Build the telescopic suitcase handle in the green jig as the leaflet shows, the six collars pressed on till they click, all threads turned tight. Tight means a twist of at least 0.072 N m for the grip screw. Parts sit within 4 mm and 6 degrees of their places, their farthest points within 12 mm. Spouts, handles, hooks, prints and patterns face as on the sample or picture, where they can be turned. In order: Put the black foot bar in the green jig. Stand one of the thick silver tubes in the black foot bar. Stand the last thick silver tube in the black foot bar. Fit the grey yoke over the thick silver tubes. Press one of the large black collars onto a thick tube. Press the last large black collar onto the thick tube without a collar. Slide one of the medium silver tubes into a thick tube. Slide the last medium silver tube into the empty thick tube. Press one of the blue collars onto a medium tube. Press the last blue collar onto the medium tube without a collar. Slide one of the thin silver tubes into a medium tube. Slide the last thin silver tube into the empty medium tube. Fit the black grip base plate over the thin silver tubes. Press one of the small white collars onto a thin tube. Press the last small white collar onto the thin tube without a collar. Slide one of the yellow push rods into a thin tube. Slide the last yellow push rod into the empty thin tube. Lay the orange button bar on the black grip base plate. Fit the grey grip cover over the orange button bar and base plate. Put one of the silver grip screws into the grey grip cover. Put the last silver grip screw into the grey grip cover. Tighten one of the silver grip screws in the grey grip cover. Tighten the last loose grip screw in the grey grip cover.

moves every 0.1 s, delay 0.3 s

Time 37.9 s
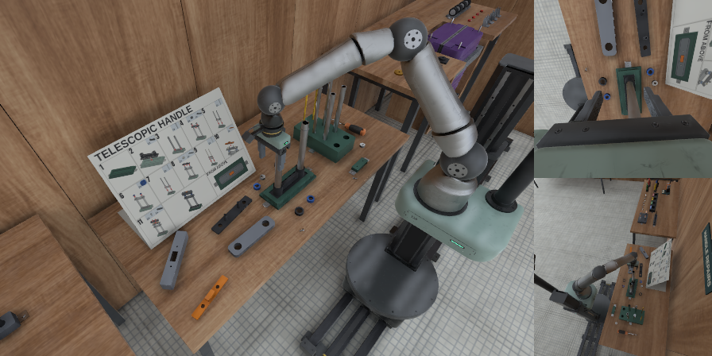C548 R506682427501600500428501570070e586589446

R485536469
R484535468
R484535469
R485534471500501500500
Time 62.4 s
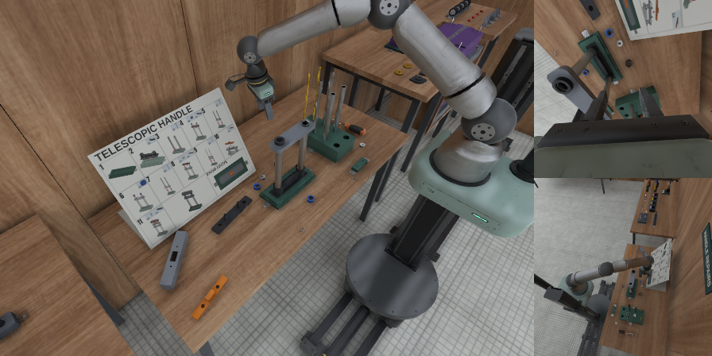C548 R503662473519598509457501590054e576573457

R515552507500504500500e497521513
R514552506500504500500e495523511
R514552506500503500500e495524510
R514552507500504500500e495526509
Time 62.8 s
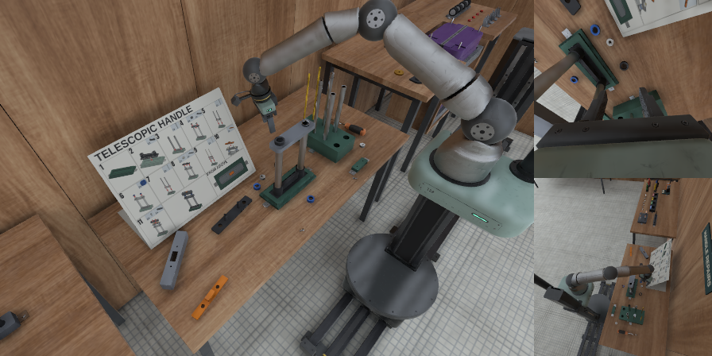C548 R508686480520598507464500593054e573584464

R514551507500504501500e494527508
R513548506500503501500e496527508
R509538504500502500500
R504527503
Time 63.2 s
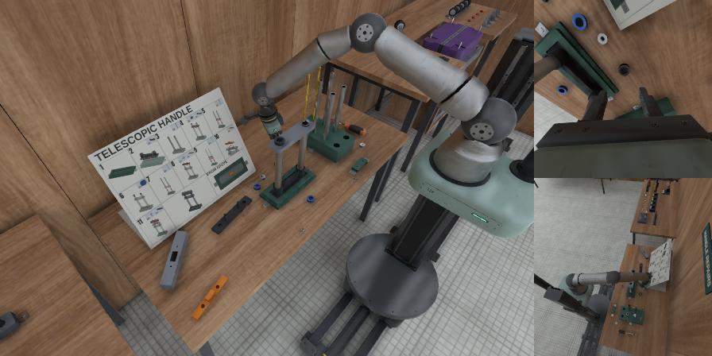C548 R513706483520598506469500595054e571593467

R501514501
R500504500
hold
hold
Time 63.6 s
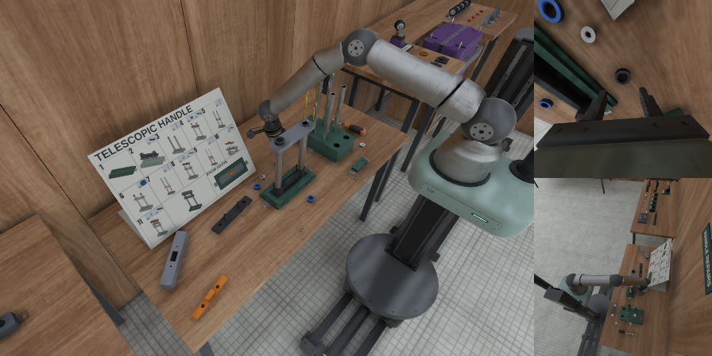C548 R517724485520598506472500596054e569604469

hold
R500507500
R500516500
R499520500
R499519500
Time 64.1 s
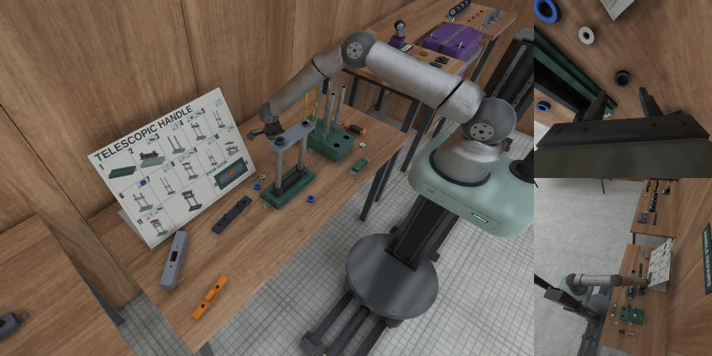C548 R517725485520598506472500596054e569605469

R500516500
R500513500
R500507500
R500503499
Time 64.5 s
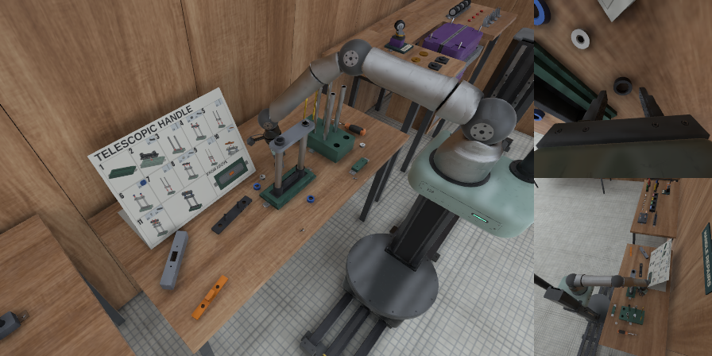C548 R517733485520598506472500596054e567612469

hold
R500500500
R500500501500500500460
R500500500500500500460
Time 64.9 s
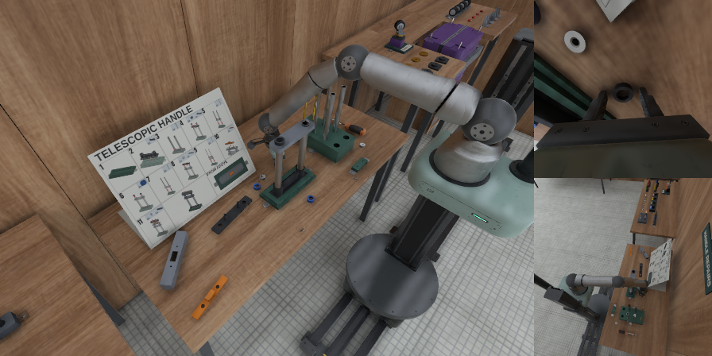C548 R517736484520598506472500596054e567613469

R500500500500500500460
R500500500500500500490
R500500500500500500490
R500500500500500500490
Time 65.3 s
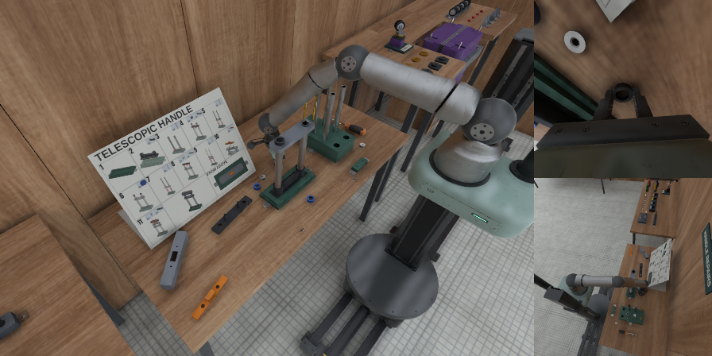C548 R517736484520598506472500596033e567613469

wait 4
R500489500
R500476500
R500462500e508470503
R500453500e511465503
R500448500
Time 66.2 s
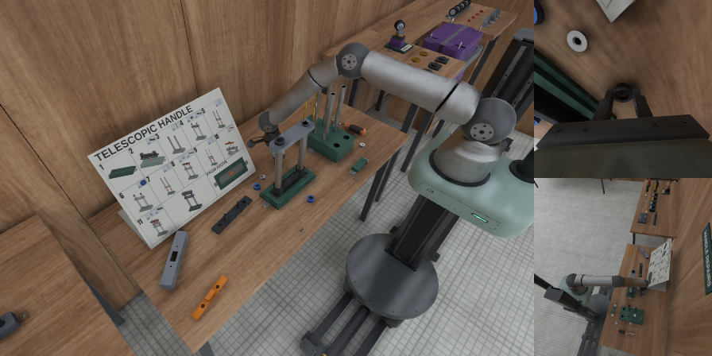C548 R517733485520598506472500596033e567612469

R500446500
R500446500
R500447500
R500447499e515468496
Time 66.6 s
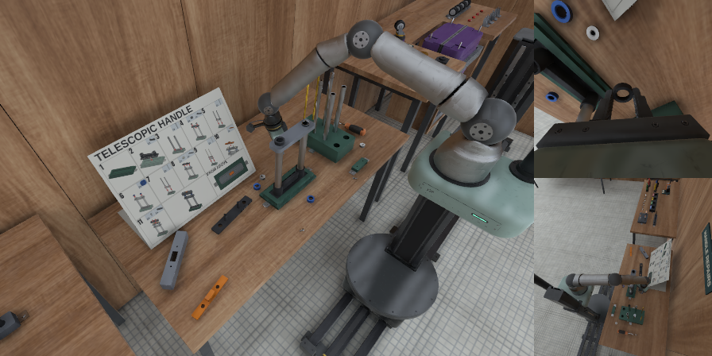C548 R517712485520598506472500596033e571597469

R500446500e516470496
R502447498e516470494
R505449493e516470491
R511454484e519467487
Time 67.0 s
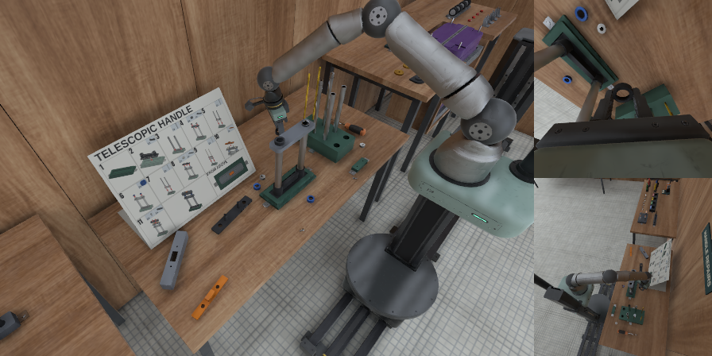C548 R517688484520598506472500596033e578581467

R518460475e522465484
R523469468e522465482
R525478466e521469482
R520491473e514480487
